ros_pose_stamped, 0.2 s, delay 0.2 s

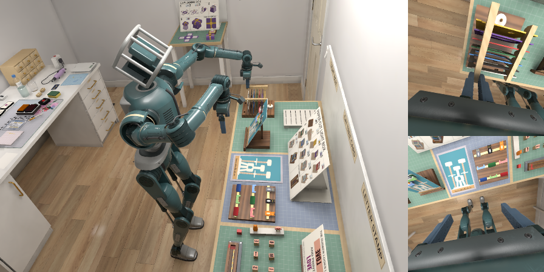R 407 -88 407, 0 0 -100, 0 -100 0, 110. L 443 592 171, -1 0 -100, 1 -100 0, 11. Base. Camera 632 -1171 1283, -23 73 -65, 97 18 -13
right_pose: {position: {x: 0.4072, y: -0.0881, z: 0.4074}, orientation: {x: -1.000, y: 0.001, z: 0.000, w: 0.000}}
right_gripper: {position: 0.1100}
left_pose: {position: {x: 0.4426, y: 0.5917, z: 0.1710}, orientation: {x: 1.000, y: 0.005, z: -0.004, w: 0.000}}
left_gripper: {position: 0.0110}
base: {forward: 0.0000, left: 0.0000, turn_left: 0.000}

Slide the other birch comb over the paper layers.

right_pose: {position: {x: 0.4073, y: -0.0880, z: 0.4070}, orientation: {x: -1.000, y: 0.000, z: 0.000, w: 0.000}}
left_pose: {position: {x: 0.4443, y: 0.5960, z: 0.1602}, orientation: {x: 1.000, y: 0.001, z: -0.003, w: 0.000}}
left_gripper: {position: 0.0072}
base: {forward: 0.0001, left: -0.0001, turn_left: 0.000}
